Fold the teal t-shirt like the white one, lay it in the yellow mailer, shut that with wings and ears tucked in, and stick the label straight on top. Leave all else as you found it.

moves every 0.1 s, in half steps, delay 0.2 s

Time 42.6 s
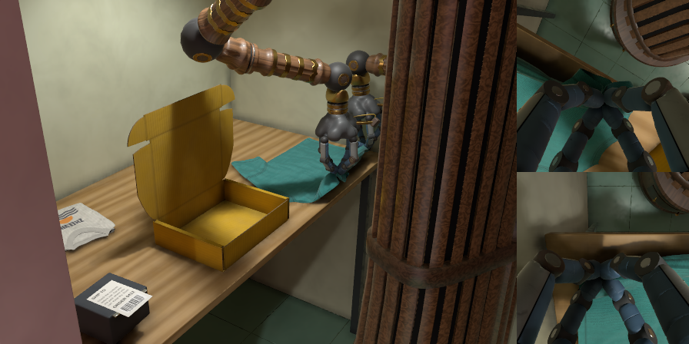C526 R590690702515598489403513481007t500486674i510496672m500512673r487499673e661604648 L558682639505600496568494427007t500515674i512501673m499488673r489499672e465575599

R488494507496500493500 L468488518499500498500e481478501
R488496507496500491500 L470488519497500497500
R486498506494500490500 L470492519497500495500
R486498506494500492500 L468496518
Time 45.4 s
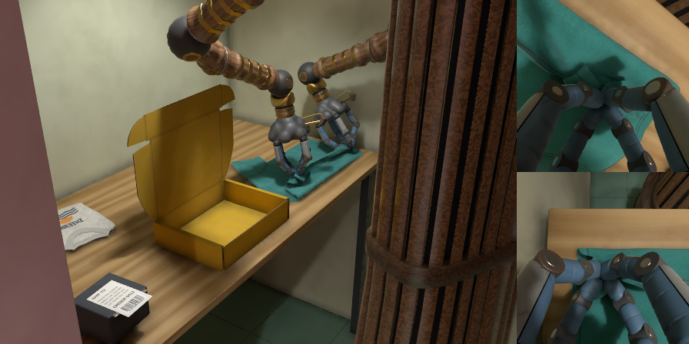C526 R577695711547582468412540474007t500486674i510496672m500512673r487499673e609585669 L529694659518598488566478428007t500515674i512501673m499488673r489499672e460574595

R505496495
hold
R503496497
hold
hold
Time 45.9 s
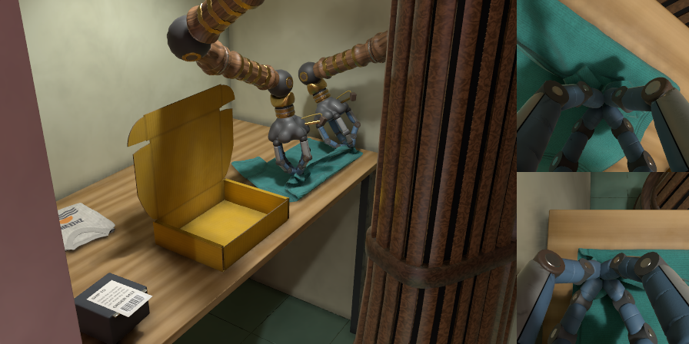C526 R578695711547582468412540474007t500486674i510496672m500512673r487499673e610586669 L529694659518598488566478428007t500515674i512501673m499488673r489499672e460574595

R504498495 L503502497
R504500495 L505504495
R506502493 L508506494
R506502493 L508506494
R506502493 L508506494
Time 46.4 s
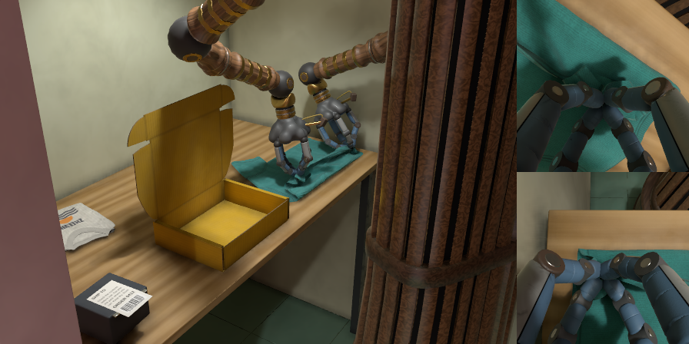C526 R578695711547582468412540474007t500486674i510496672m500512673r487499673e610586669 L530695658518598488566478428007t500515674i512501673m499488673r489499672e461575595

R506502493 L508506494
R506502493 L506506493
R506500493 L505504495
L503502497
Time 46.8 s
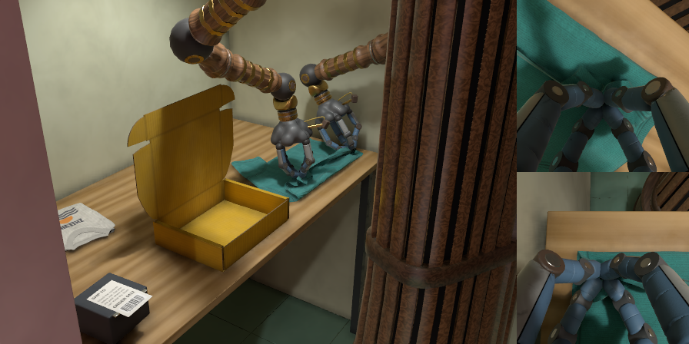C526 R579696710547582468412540474007t500486674i510496672m500512673r487499673e611587669 L531696658518597488566478428007t500515674i512501673m499488673r489499672e461576595

hold
hold
R501498496
Rt500512492i483504487m500479486r521501486 Lt500487492i481499487m501519487r518501487
Rt500500498i499504497m500496496r505501496 Lt500500499i497499497m501503497r502501497
